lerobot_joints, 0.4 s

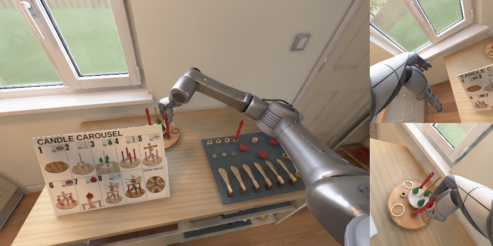R joints 66 37 -50 87 -124 68 -153, 688 -11 938, 3 1 -100, 86 50 4, 14, tips 15 29 134, 17 72 135, 7 47 75, -11 45 66. L joints 62 123 -37 130 100 -70 51, 455 482 1227, 0 -1 -100, -97 -26 0, 104, tips 9 10 133, 25 -112 135, 6 -113 135, -11 -113 131. Torso joints 682. Base. Camera 138 -12 1389, 74 -12 -66, -16 -99 0
{"right_j1.pos": 66.4, "right_j2.pos": 36.7, "right_j3.pos": -50.0, "right_j4.pos": 86.8, "right_j5.pos": -124.2, "right_j6.pos": 68.4, "right_j7.pos": -152.6, "right_grip.pos": 13, "right_thumb_x.pos": 15.1, "right_thumb_y.pos": 29.4, "right_thumb_z.pos": 133.6, "right_index_x.pos": 16.7, "right_index_y.pos": 72.4, "right_index_z.pos": 135.5, "right_middle_x.pos": 6.7, "right_middle_y.pos": 46.7, "right_middle_z.pos": 74.9, "right_ring_x.pos": -10.6, "right_ring_y.pos": 44.8, "right_ring_z.pos": 66.1, "left_j1.pos": 61.5, "left_j2.pos": 123.4, "left_j3.pos": -36.9, "left_j4.pos": 129.6, "left_j5.pos": 99.7, "left_j6.pos": -70.3, "left_j7.pos": 51.4, "left_grip.pos": 100, "left_thumb_x.pos": 8.8, "left_thumb_y.pos": 10.0, "left_thumb_z.pos": 133.1, "left_index_x.pos": 24.9, "left_index_y.pos": -112.4, "left_index_z.pos": 134.9, "left_middle_x.pos": 6.5, "left_middle_y.pos": -112.6, "left_middle_z.pos": 135.3, "left_ring_x.pos": -11.3, "left_ring_y.pos": -113.2, "left_ring_z.pos": 131.3, "t1.pos": 681.8, "forward.pos": 0.0, "left.pos": 0.0, "turn_left.pos": 0.0}

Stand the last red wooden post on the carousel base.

{"right_j1.pos": 68.8, "right_j2.pos": 37.5, "right_j3.pos": -48.0, "right_j4.pos": 87.5, "right_j5.pos": -122.3, "right_j6.pos": 71.9, "right_j7.pos": -152.5, "right_grip.pos": 14, "right_thumb_x.pos": 15.1, "right_thumb_y.pos": 28.4, "right_thumb_z.pos": 134.6, "right_index_x.pos": 16.7, "right_index_y.pos": 71.9, "right_index_z.pos": 135.6, "right_middle_x.pos": 6.7, "right_middle_y.pos": 46.7, "right_middle_z.pos": 76.9, "right_ring_x.pos": -10.6, "right_ring_y.pos": 43.8, "right_ring_z.pos": 71.1, "left_j1.pos": 61.5, "left_j2.pos": 123.4, "left_j3.pos": -37.0, "left_j4.pos": 129.7, "left_j5.pos": 99.6, "left_j6.pos": -70.2, "left_j7.pos": 51.4, "left_grip.pos": 100, "left_thumb_x.pos": 8.8, "left_thumb_y.pos": 10.0, "left_thumb_z.pos": 133.1, "left_index_x.pos": 24.9, "left_index_y.pos": -112.4, "left_index_z.pos": 134.8, "left_middle_x.pos": 6.5, "left_middle_y.pos": -112.6, "left_middle_z.pos": 135.3, "left_ring_x.pos": -11.3, "left_ring_y.pos": -113.2, "left_ring_z.pos": 131.3, "t1.pos": 682.5, "forward.pos": -0.2, "left.pos": -0.1, "turn_left.pos": 0.0}
